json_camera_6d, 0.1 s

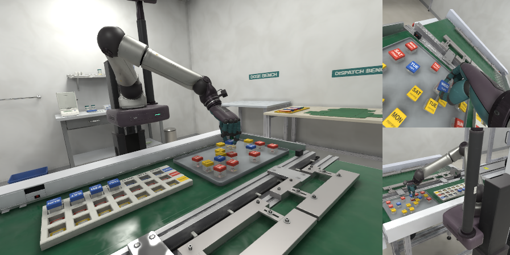R 146 47 715, 8 98 20, 67 10 -73, 14, tips 15 27 124, 15 66 125, 7 44 64, -10 41 57, -22 41 52. Base. Camera 286, -8 -98 -21
{"arm": {"position": [0.146, 0.047, 0.715], "rotation": [0.734, -0.192, 0.651, 0.675, 0.099, -0.731], "gripper": 0.014, "thumb": [0.015, 0.027, 0.124], "index": [0.015, 0.066, 0.125], "middle": [0.007, 0.044, 0.064], "ring": [-0.010, 0.041, 0.057], "little": [-0.022, 0.041, 0.052]}, "base": [0.000, 0.000, 0.000]}

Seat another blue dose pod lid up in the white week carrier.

{"arm": {"position": [0.078, 0.058, 0.685], "rotation": [0.751, -0.197, 0.630, 0.655, 0.106, -0.748], "gripper": 0.000, "thumb": [0.016, 0.040, 0.121], "index": [0.017, 0.053, 0.122], "middle": [0.007, 0.045, 0.063], "ring": [-0.010, 0.042, 0.056], "little": [-0.021, 0.042, 0.051]}, "base": [0.000, 0.000, 0.000]}
